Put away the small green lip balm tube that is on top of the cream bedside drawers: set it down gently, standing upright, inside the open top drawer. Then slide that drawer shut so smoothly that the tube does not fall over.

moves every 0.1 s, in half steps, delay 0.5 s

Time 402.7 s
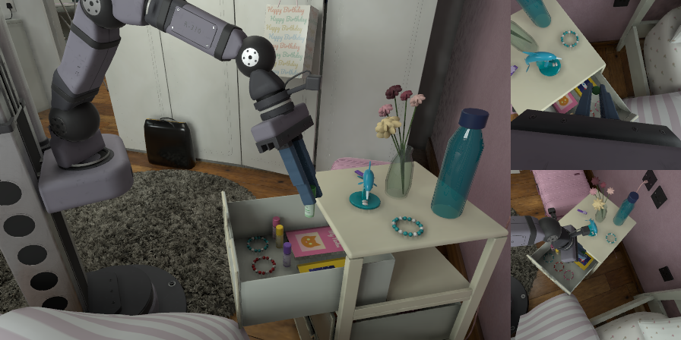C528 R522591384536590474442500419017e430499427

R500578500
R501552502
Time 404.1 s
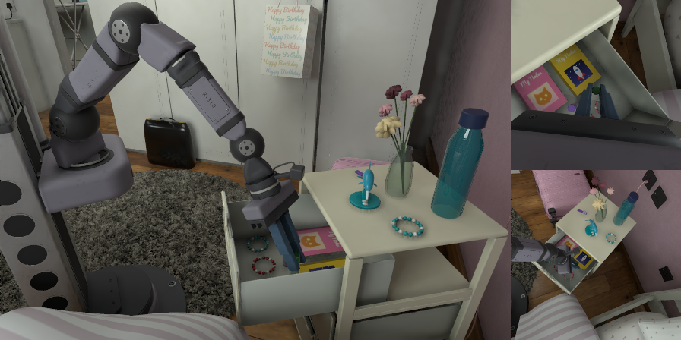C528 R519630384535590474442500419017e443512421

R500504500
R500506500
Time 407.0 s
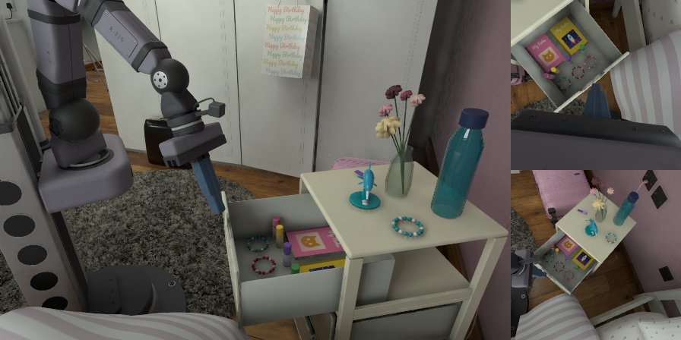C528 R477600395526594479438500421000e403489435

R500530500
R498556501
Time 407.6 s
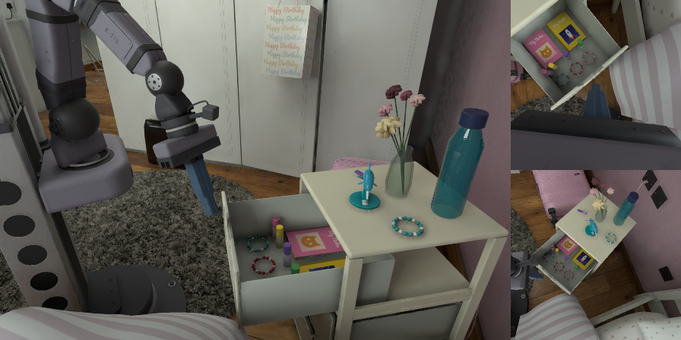C528 R474603395525595480438500422000e402489435

R521516504
R524502505
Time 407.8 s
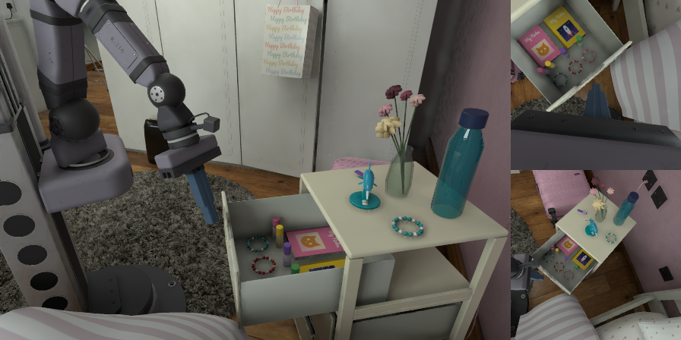C528 R474612395525595480437500422000e408490433

R523500503
R525500504499500498500
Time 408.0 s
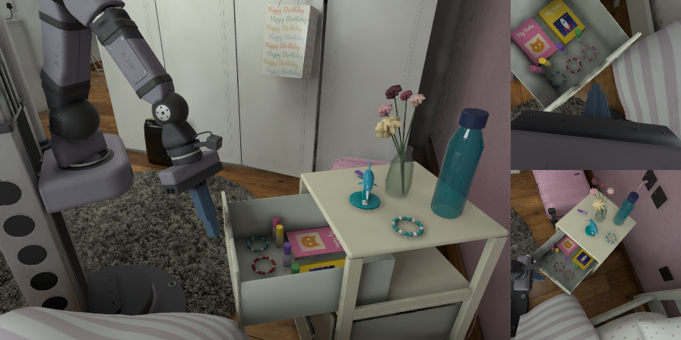C528 R475620396525595480437500422000e415492430

R530500504
R535498505498500497500
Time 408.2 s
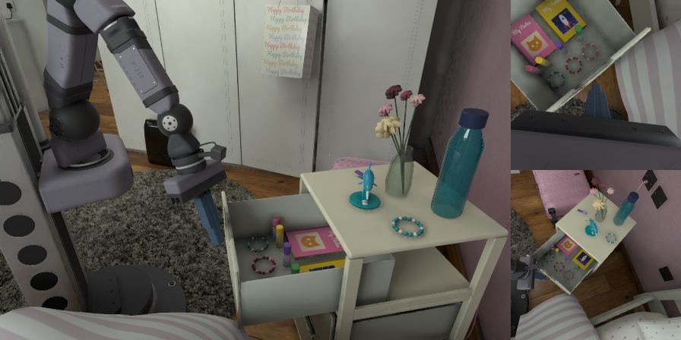C528 R477622396525595480437500422000e418493429

R541498507
R548500507498498497500
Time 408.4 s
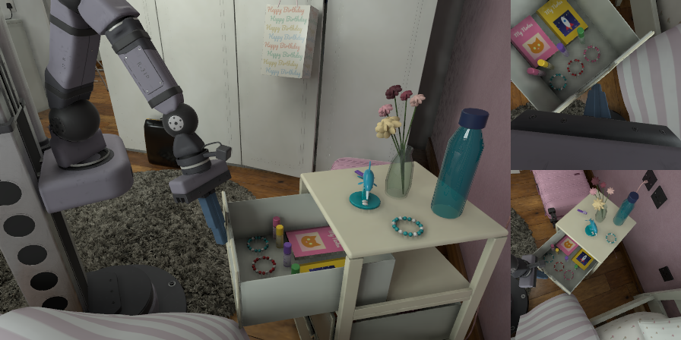C528 R479622397525595479437499422000e419494429

R553500509497498495500
R559500511497500495500
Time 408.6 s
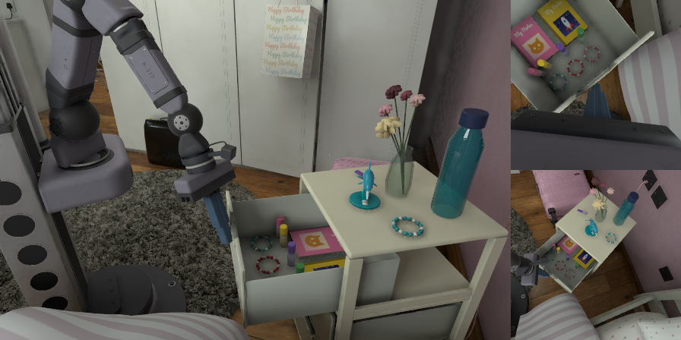C528 R482622397525594479437499422000e421495429

R561500511499500494500
R561500511499500494500
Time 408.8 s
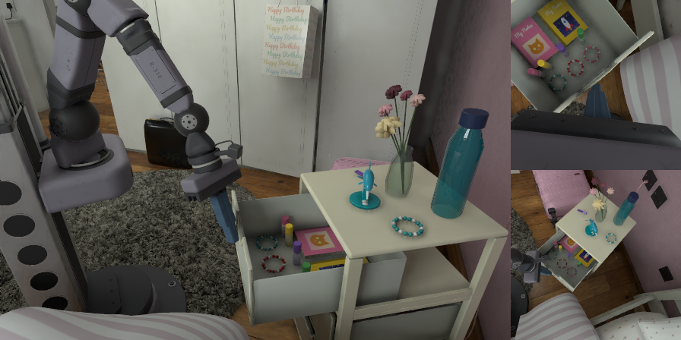C528 R487622398526594478437499422000e423496429

R561500511497500495500
R563500510497498495500
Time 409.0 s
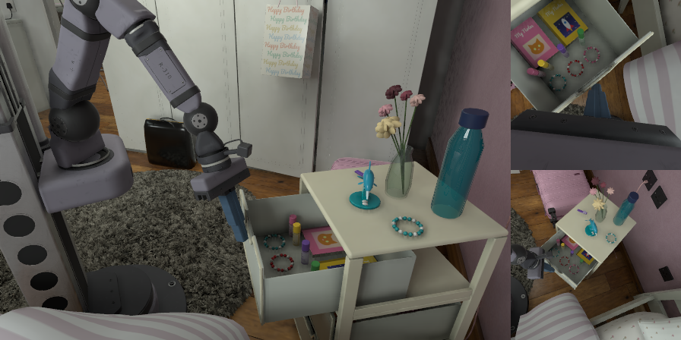C528 R492622399527593477438499422000e426497430

R561500511497498495500
R557500512497500495500
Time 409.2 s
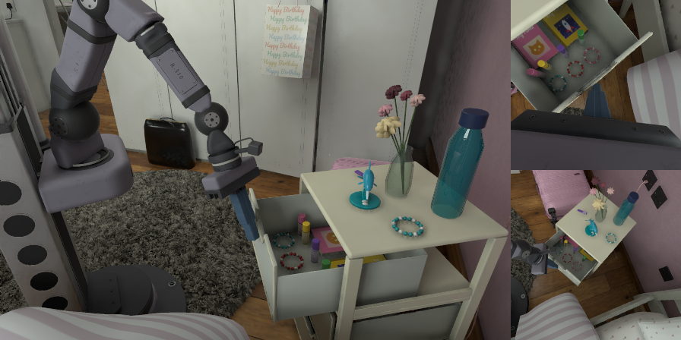C528 R498622399528593476437499422000e428498430

R553500509497500495500
R546500508
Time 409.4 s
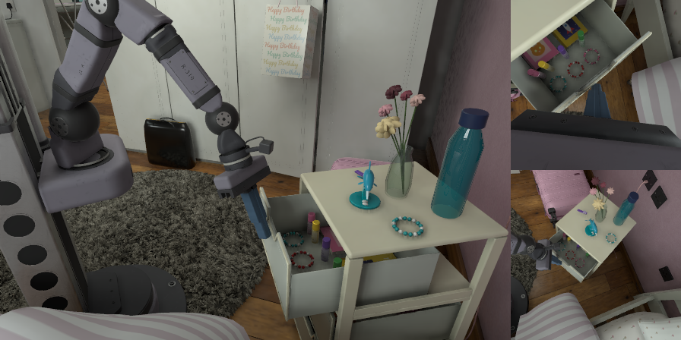C528 R506622401530592475437500422000e434501431

R539500508498500497500
R533500506
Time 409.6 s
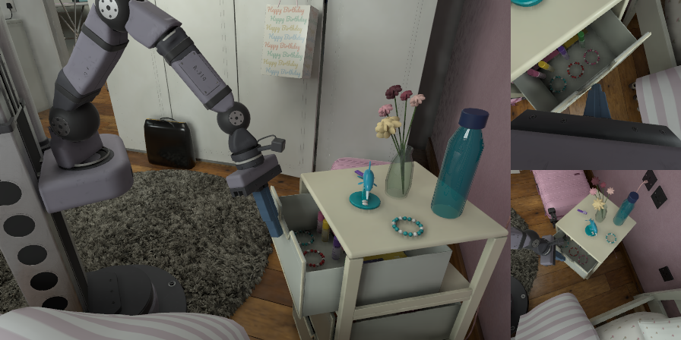C528 R513622402532591474438500422000e437504431

R528498505500498496500
R520500503
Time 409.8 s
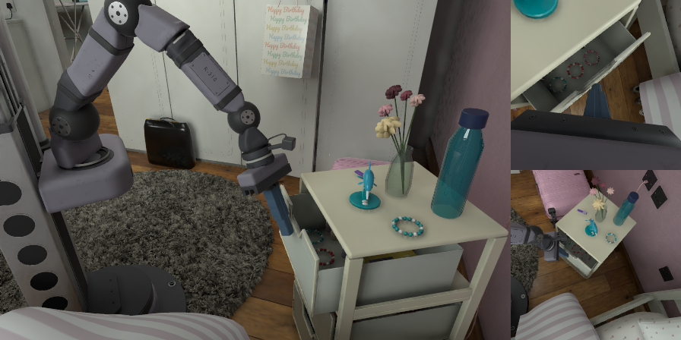C528 R517622403533591473437499422000e439505432

R515498503
R513498502
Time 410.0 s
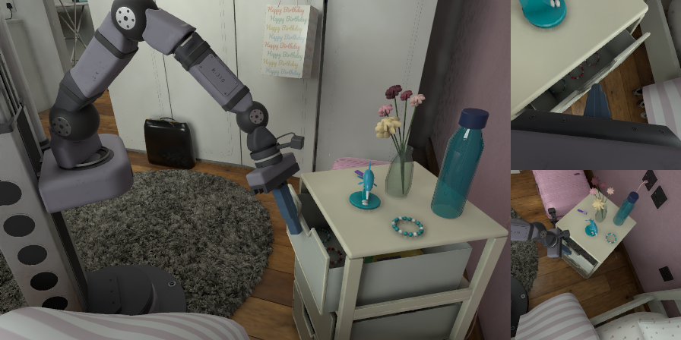C528 R523622404534590472437499422000e442508433

R510498501
R507500501499500498500
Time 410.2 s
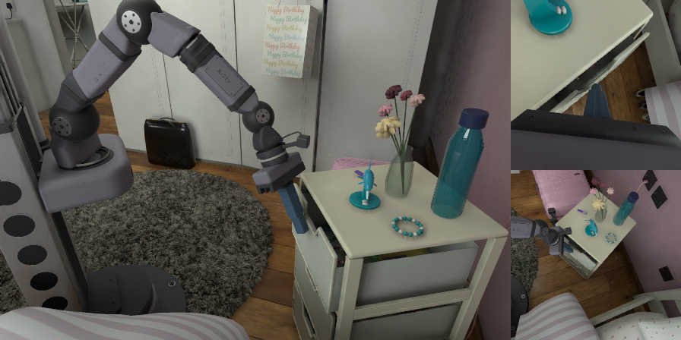C528 R526622404535590472437500422000e444509433

hold
hold
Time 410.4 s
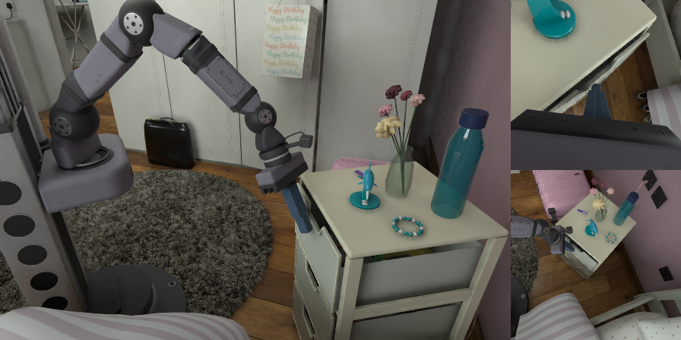C528 R527622404535589472438500422000e444510433

R492500498
R475498496500500500530
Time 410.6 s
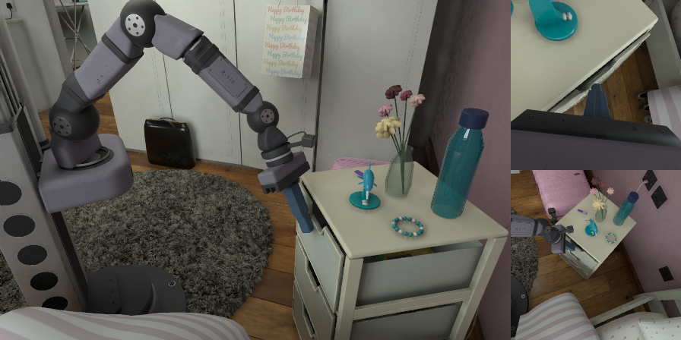C528 R528622405535589472438500422000e445510433

R444486490500500500500
R426470487500500500540
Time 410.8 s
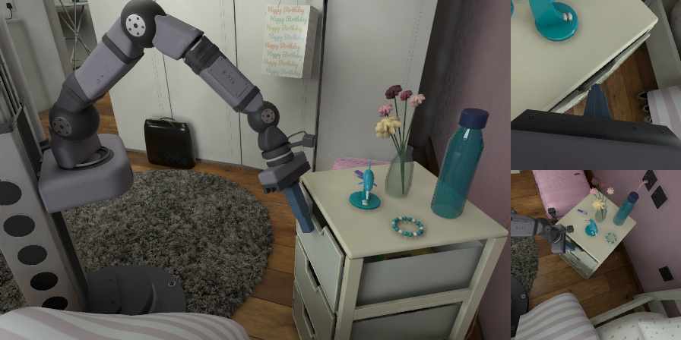C528 R528622405535589471437500422000e445510433

R427448488500500500540
R440438490500500500540
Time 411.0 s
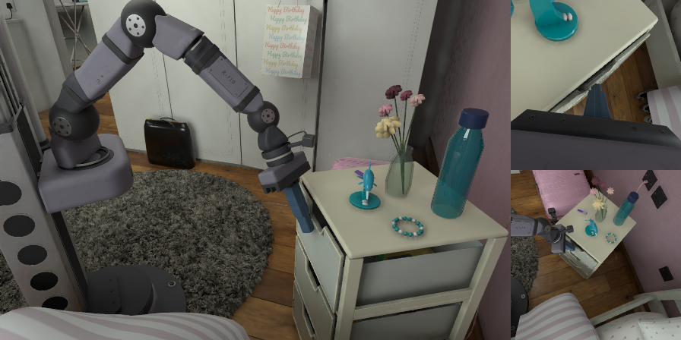C528 R528622405535589472438500422000e444510433

R458446491501500502540
R476466495501500502532
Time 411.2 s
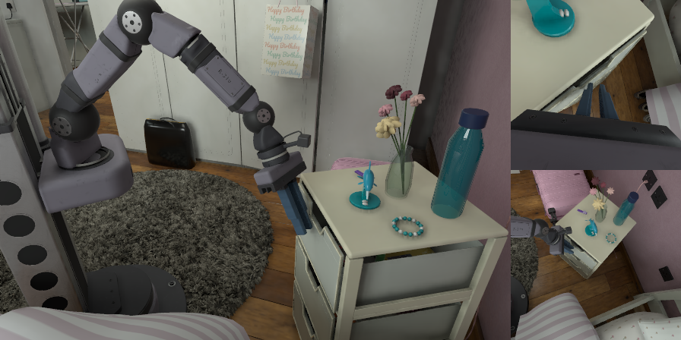C528 R522621404535589471437500422030e441507433

R488486500
R496496500
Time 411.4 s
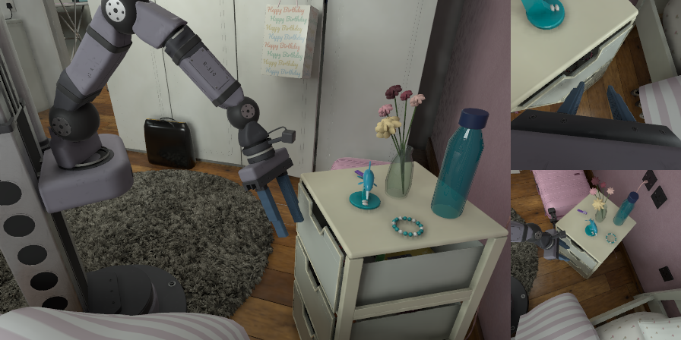C528 R514616402536589472438500422070e433501433

hold
hold
